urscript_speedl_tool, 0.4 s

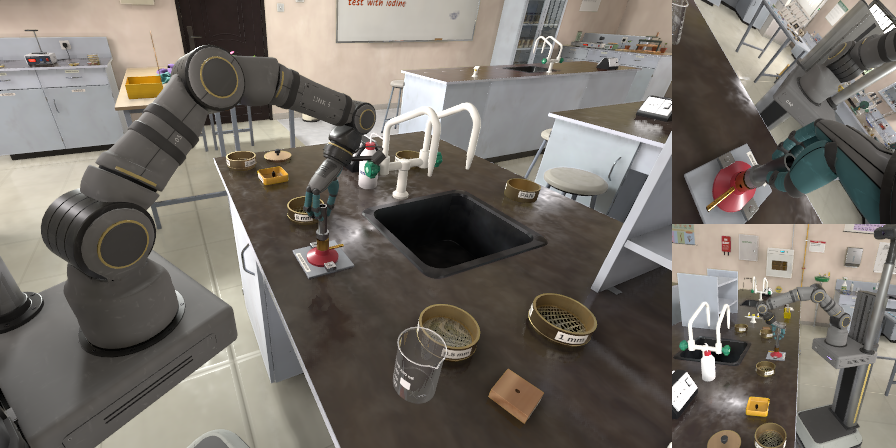R -22 381 666, 0 100 0, -73 0 -68, 12, tips 12 25 104, 20 50 104, 5 50 105. Camera 503, 1 52 85, 100 -2 0

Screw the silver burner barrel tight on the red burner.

speedl(in_tool([-0.001, -0.002, -0.003, 0.00, 0.00, -0.36]), a=5)
rq_move(211)
set_thumb([-0.005, -0.040, 0.012])
set_index([0.002, 0.017, 0.005])
set_middle([0.000, 0.018, 0.007])
